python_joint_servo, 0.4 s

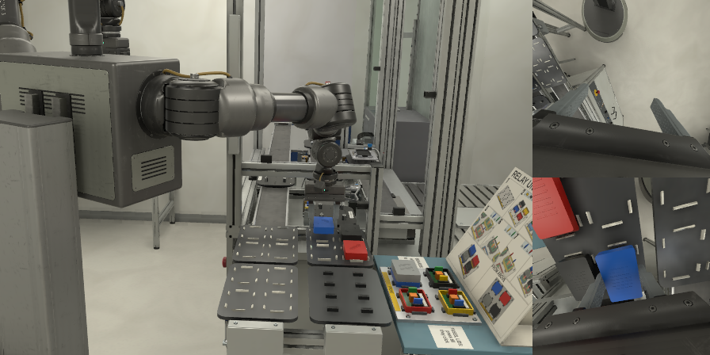R joints 87 21 -112 61 -69 8 103, 632 -262 56, 0 0 -100, -49 87 -1, 55. L joints -19 142 49 126 -67 47 168, 376 293 437, 0 0 -100, 0 100 0, 110. Torso joints 936. Base. Camera -732 -928 598, 82 51 -26, 54 -84 2
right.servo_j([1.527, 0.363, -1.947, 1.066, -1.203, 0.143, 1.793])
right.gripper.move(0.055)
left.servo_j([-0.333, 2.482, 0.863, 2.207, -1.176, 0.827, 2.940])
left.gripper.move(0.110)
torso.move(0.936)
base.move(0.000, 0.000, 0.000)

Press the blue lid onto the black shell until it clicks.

right.servo_j([1.596, 0.528, -1.985, 1.176, -1.204, 0.167, 1.729])
right.gripper.move(0.045)
left.servo_j([-0.332, 2.485, 0.864, 2.204, -1.177, 0.830, 2.938])
torso.move(0.934)
